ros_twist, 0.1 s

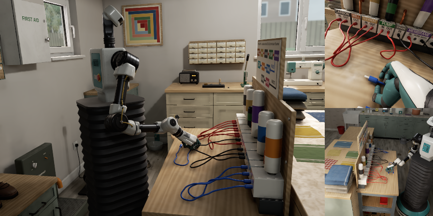R 321 -335 -3, 33 24 -91, 62 -78 2, 11, tips 17 29 106, 18 66 108, 6 43 75, -10 40 66, -22 39 60. Base. Camera -644 -1515 593, 53 82 -22, 83 -55 -4

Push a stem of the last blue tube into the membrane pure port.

twist: {linear: {x: 0.000, y: 0.000, z: 0.000}, angular: {x: 0.00, y: 0.00, z: 0.00}}
gripper: {position: 0.011}
thumb: {thumb_x: 0.000, thumb_y: 0.000, thumb_z: 0.000}
index: {index_x: 0.000, index_y: 0.000, index_z: 0.000}
middle: {middle_x: 0.000, middle_y: 0.000, middle_z: 0.000}
ring: {ring_x: 0.000, ring_y: 0.000, ring_z: 0.000}
little: {little_x: 0.000, little_y: 0.000, little_z: 0.000}
cmd_vel: {linear: {x: 0.000, y: 0.000}, angular: {z: 0.00}}
